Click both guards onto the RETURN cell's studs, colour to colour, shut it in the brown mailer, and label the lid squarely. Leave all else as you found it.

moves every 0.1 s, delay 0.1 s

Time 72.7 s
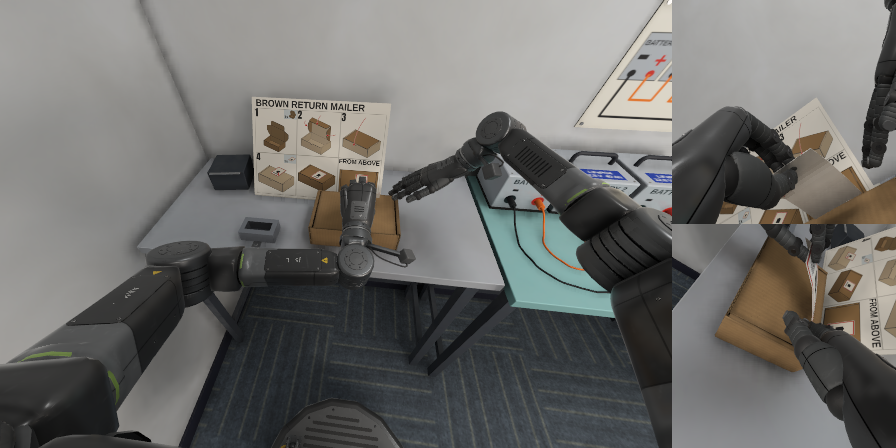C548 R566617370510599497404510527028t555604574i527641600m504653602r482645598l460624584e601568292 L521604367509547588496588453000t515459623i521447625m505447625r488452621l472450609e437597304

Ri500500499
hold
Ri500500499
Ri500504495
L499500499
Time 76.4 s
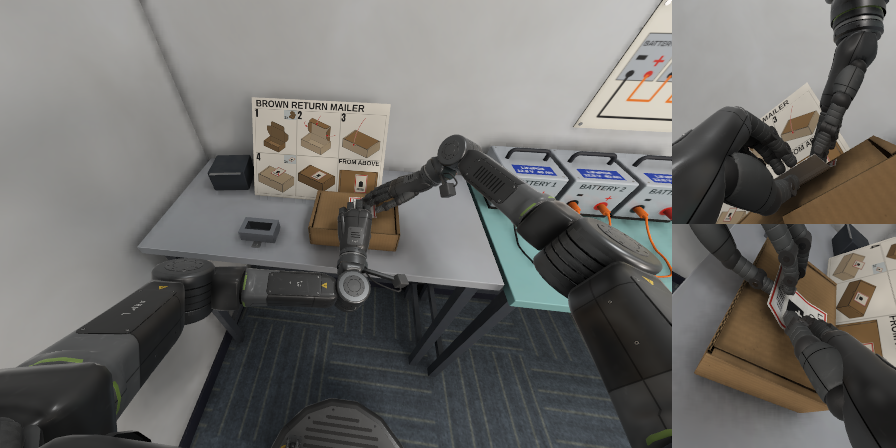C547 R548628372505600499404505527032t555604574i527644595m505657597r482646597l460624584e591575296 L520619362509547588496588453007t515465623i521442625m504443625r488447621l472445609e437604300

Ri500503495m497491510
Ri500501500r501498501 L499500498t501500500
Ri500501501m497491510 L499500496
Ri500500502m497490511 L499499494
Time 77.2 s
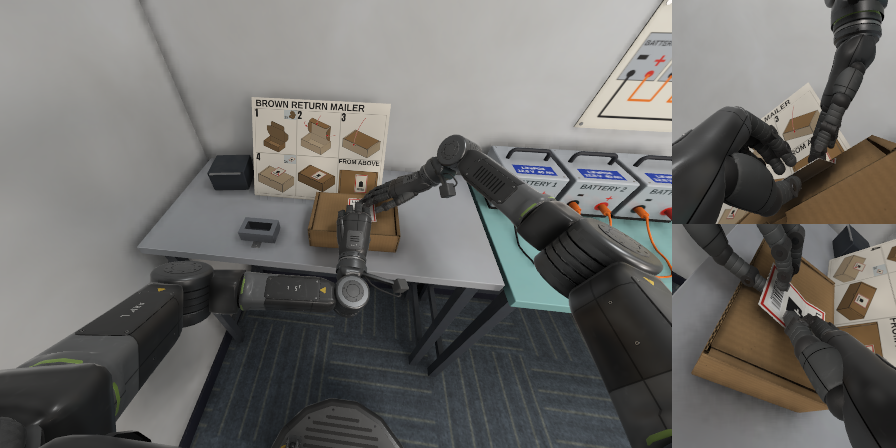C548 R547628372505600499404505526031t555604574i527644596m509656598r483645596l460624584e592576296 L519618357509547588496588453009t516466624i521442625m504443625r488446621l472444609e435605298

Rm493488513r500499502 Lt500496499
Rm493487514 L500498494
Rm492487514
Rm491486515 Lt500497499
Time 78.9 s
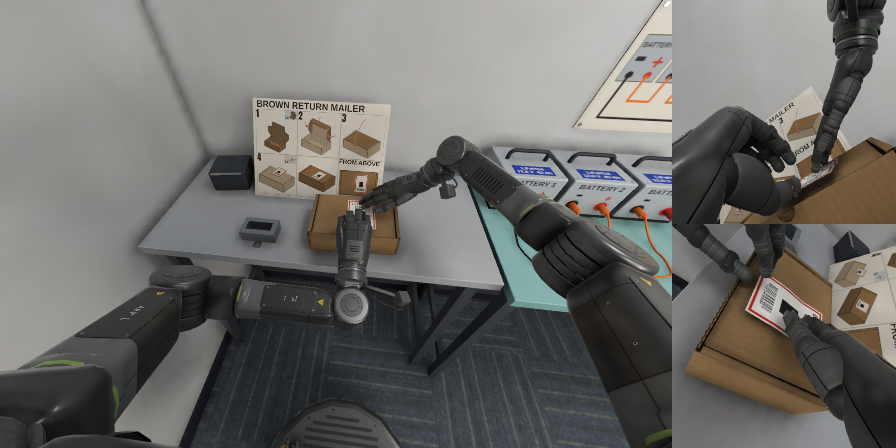C547 R547628372504600500403504524030t555604574i527644597m505654600r482644599l460624584e591576297 L519618352509547588496588453012t515467624i521440626m504440625r488439621l472437609e435606298

Rr500501498 L501501503
Rm489479518r500503496
Rr500502497
Rr500502497
Rm488478518r500502497
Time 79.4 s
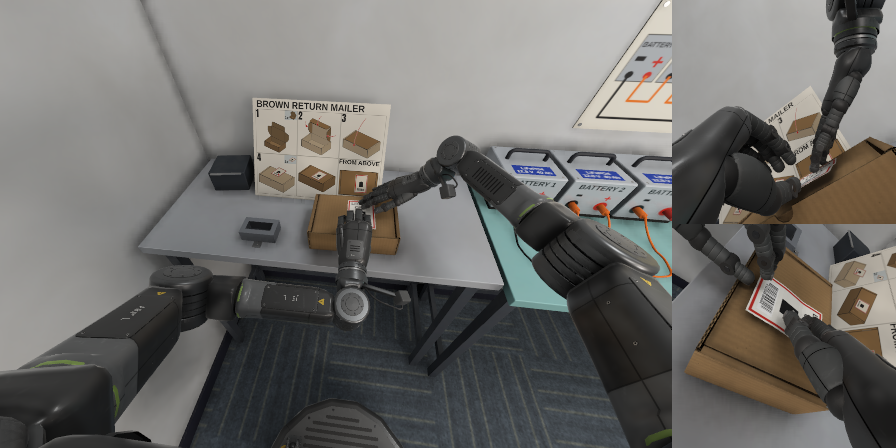C547 R547628372504600501403503524030t555604574i527644597m505654601r483644599l460624584e591576297 L520618353509547588496588453012t515467624i521440626m504440625r488439621l472437609e435606298

R505505501r500502498 L496497497t500504500i500496500m500495500r500496500l500496500
R505494501e499487504 L485490487t500510500i500490500m500490500r500490500l500490500
R504487497m491479517r500502497 L471484481t500515500i500485500m500486500r500487500l500488500
R501490485 L457483484t500515500i500486500m500486500r500486500l500486500e458489494
R498495472498501496500m501484511r500500499 L450485489e451484492
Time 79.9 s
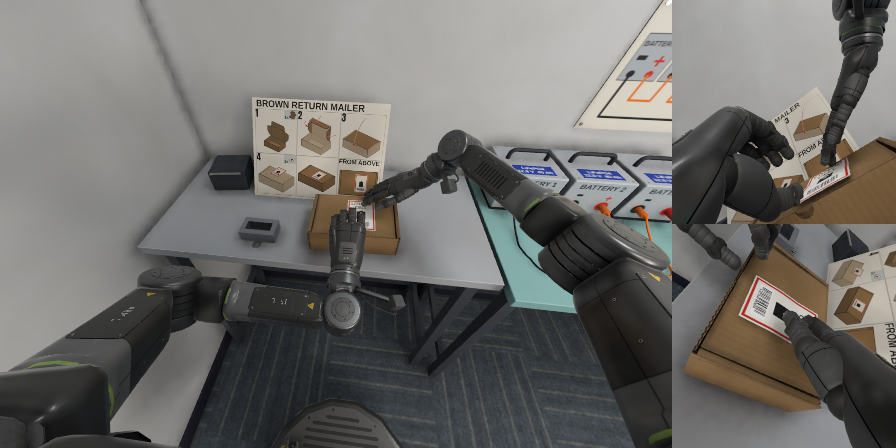C548 R547624371507600499404507526024t555604574i527644597m494641613r482646596l460624584e595573295 L511614347510547588496588453036t515479624i521427626m504427625r488427621l472425610e424604295

R497498466m503496504r500499501 L447486490e448481488
R498504470499499497500m505500501 L447485490e448479483
R499517482m506504498 L447485492e449476479
R500524493m507502498 L456488494e458478480
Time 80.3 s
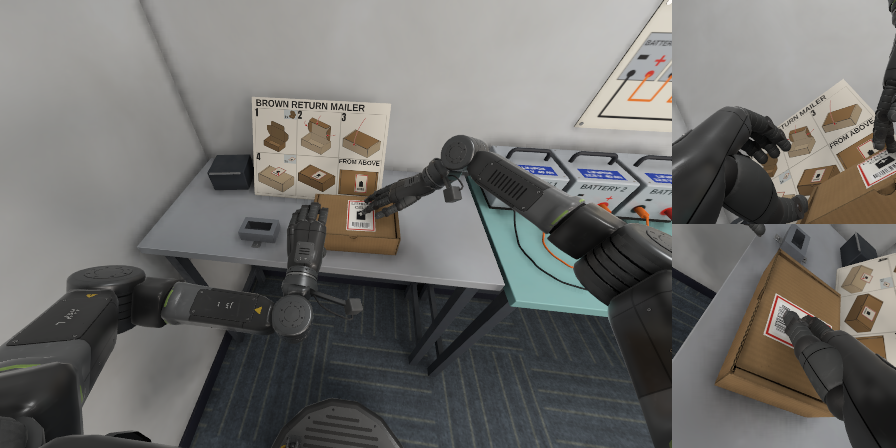C547 R546624360509600500404509526023t555604574i527644597m493639614r482645597l460624584e604574290 L490608343510547588495588453049t515486624i521421626m504421625r488420621l472418610e403595289

R500521496m508501499 L475494497
R500511497m509496504
R499496497m510498503
R498487491m511498503 L500500501
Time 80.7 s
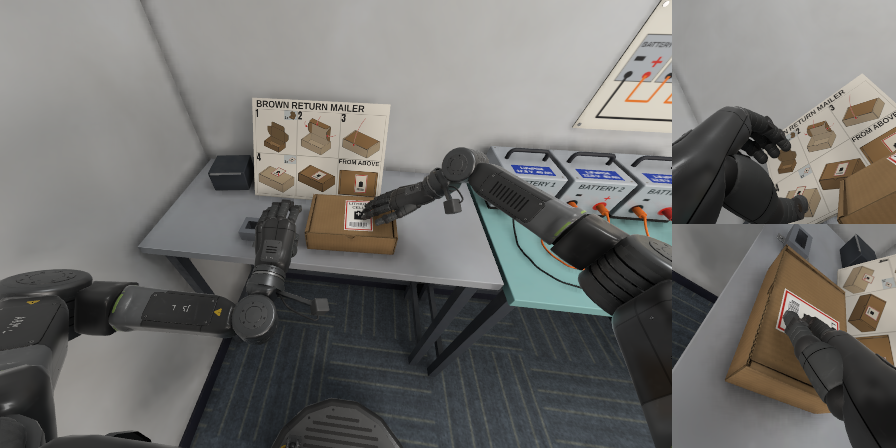C547 R546627360506600501404505527027t555604574i527644597m495649606r482645597l460624584e604576289 L481606342510547588495588453050t515486624i521421626m504421625r488420621l472418610e397592286

R496488475m509499502
R497498467m504502499 L499499498
R499514476m500505495
R501521491499500500500m498505495
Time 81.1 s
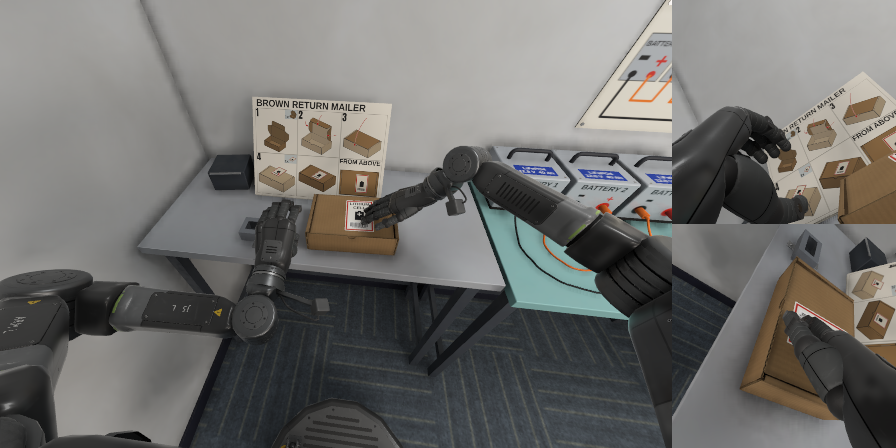C547 R546625350510599499404510526028t555604574i527644597m507649607r482645597l460624584e610576285 L481606342509547588496588453050t515486624i521421626m504421625r488420621l472418610e397592285

R500515499m498503497
R500505500
R499489500r500499501
R505476499e503484503
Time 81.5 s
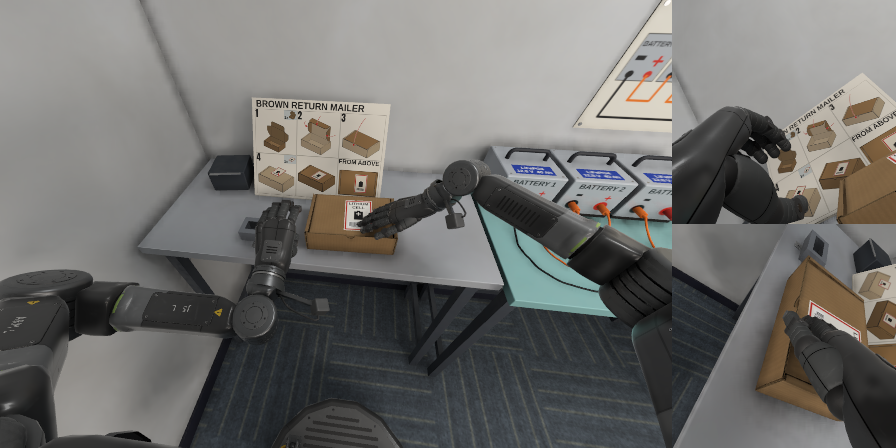C547 R545628350508600499404508526032t555604574i527644597m505657597r482646596l460624584e610577285 L481606342509547588496588453050t515486624i521421626m504421625r488420621l472418610e396592286

R520465498m499496505e511479497
R536463495m500499501e519480489
R546469493
R550476492
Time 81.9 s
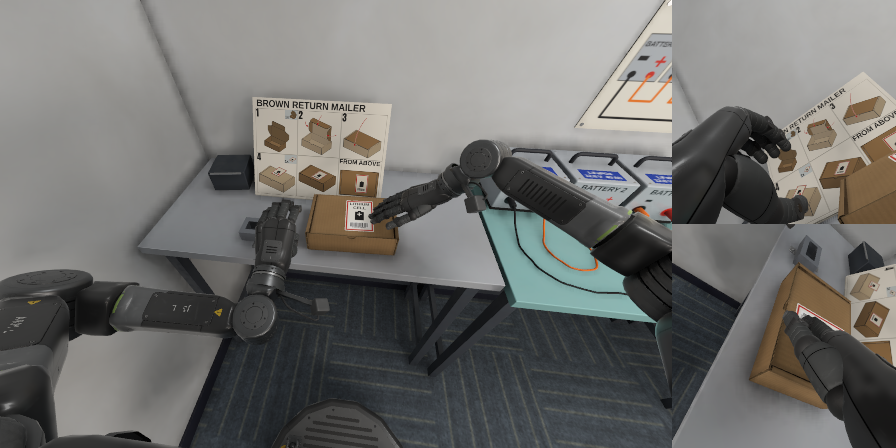C547 R556615348510600498404510526030t555604574i527644597m504653603r482645597l460624584e617569280 L481606342509547588496588453050t515486624i521421626m504421625r488420621l472418610e397592285

R551479492
R543482493
R524489496
hold
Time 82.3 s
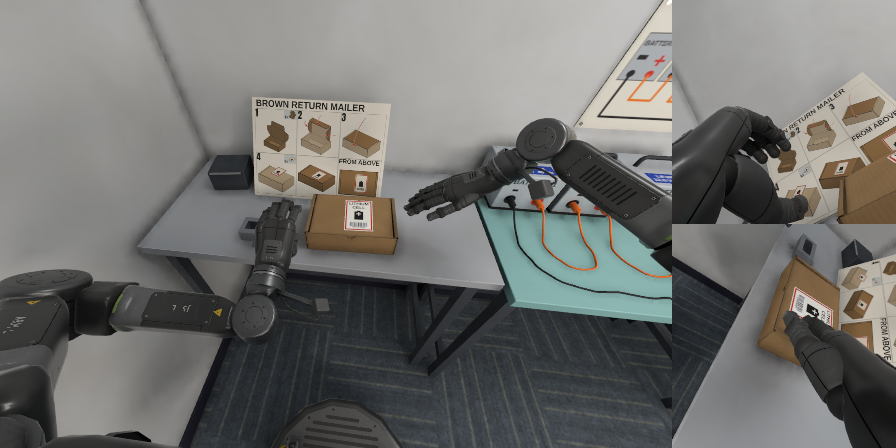C547 R574607346509600498404510526030t555604574i527644597m504653602r482645597l460624584e623567274 L481606342509547588496588453050t515486624i521421626m504421625r488420621l472418610e396592286

hold
hold
hold
L500499498
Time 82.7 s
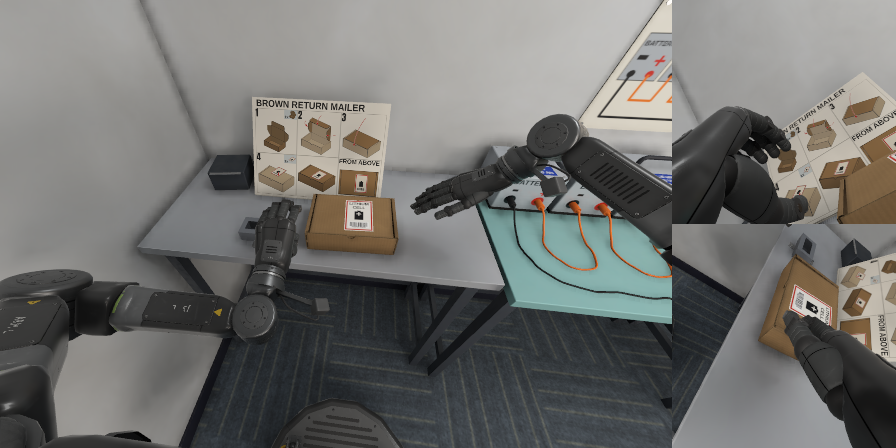C547 R575607346510600498404510526030t555604574i527644597m504653602r482645597l460624584e623567274 L481606342509547588496588453050t515486624i521421626m504421625r488420621l472418610e397592286

R499498499 L499498497
hold
R499499499
hold
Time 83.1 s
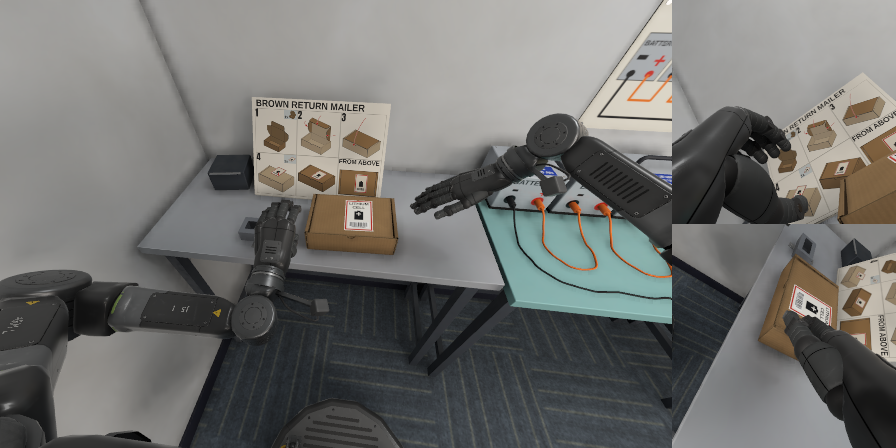C547 R574607346510599498404510526030t555604574i527644597m504653602r482645597l460624584e623566274 L480606341509547588496588453050t515486624i521421626m504421625r488420621l472418610e396592285

hold
hold
hold
hold
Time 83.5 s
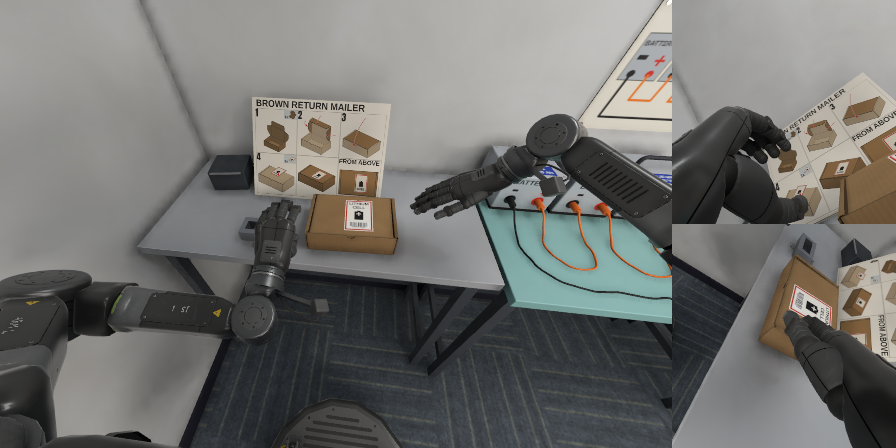C547 R574607346510599498404510526030t555604574i527644597m504653602r482645597l460624584e623567274 L480606341509547588496588453050t515486624i521421626m504421625r488420621l472418610e396592285

hold
hold
hold
hold
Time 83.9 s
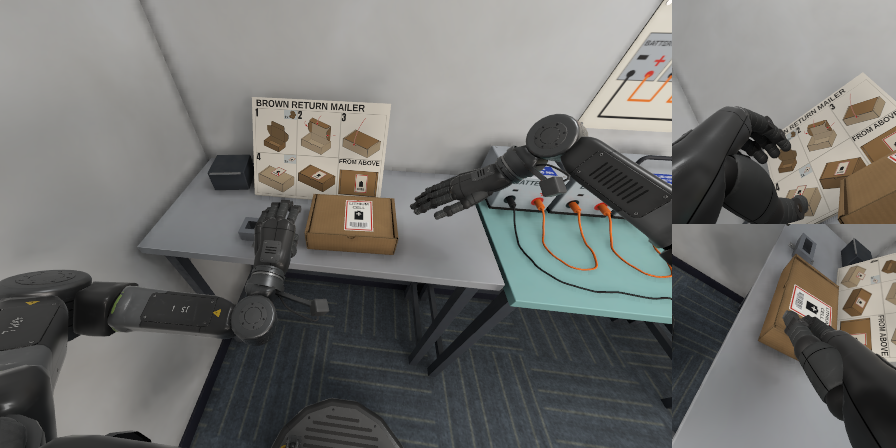C547 R574607346510599498404510526030t555604574i527644597m504653602r482645597l460624584e623567274 L480606341509547588496588453050t515486624i521421626m504421625r488420621l472418610e396592285

done
